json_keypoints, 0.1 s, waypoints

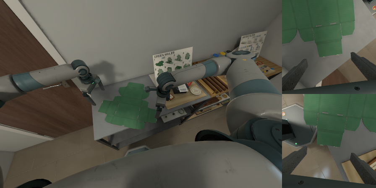R 390 -206 152, 0 0 -100, 89 -45 0, 128. L 588 192 152, -1 0 -100, -89 45 1, 128. Base. Head -14 54. Camera 126 -18 735, 56 -14 -81, -25 -97 0
{"right": {"points": [390.0, -206.0, 271.9, 323.5, -172.3, 152.2, 455.6, -239.1, 151.6]}, "left": {"points": [588.5, 192.0, 272.2, 521.4, 225.0, 152.7, 653.8, 158.8, 151.8]}, "base": [0.0, 0.0, 0.000], "head": [-0.251, 0.949]}

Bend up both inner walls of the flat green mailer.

{"right": {"points": [385.5, -214.4, 243.6, 319.4, -180.0, 124.0, 450.9, -248.0, 123.3]}, "left": {"points": [587.9, 182.3, 244.5, 521.8, 215.8, 124.6, 653.6, 148.5, 124.5]}, "base": [0.2, 0.7, 0.000], "head": [-0.265, 0.942]}
